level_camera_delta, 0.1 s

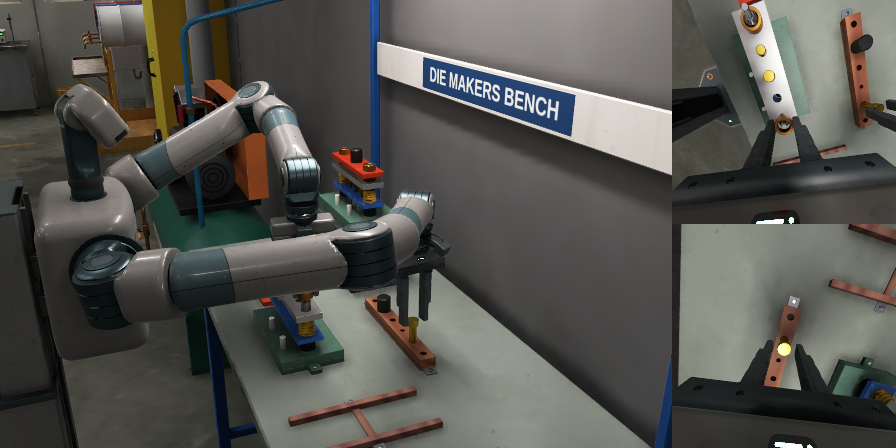R 155 741 1325, 0 100 0, -89 0 -45, 41. L -82 657 1301, 0 100 0, 98 0 20, 33. Base. Camera 832, -1 36 93, 100 2 0

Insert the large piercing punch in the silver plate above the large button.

R500505500500500500500 L500521500500500500490 B500500500
